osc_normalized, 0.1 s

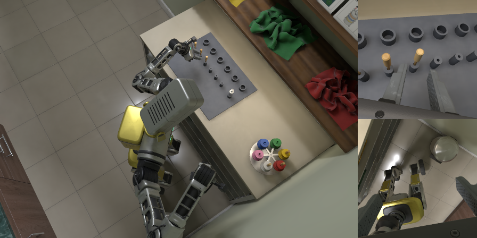R 280 -189 473, 0 0 -100, 0 -100 0, 110. L 131 596 141, 64 29 -71, 41 -91 0, 31. Base. Camera 217 -345 1666, -7 32 -95, 97 24 1

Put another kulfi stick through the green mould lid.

[0.000, 0.000, 0.000, 0.000, 0.000, 0.000, -1.00, 0.051, 0.023, -0.040, 0.001, 0.001, 0.014, 0.43, 0.000, 0.000, 0.000]
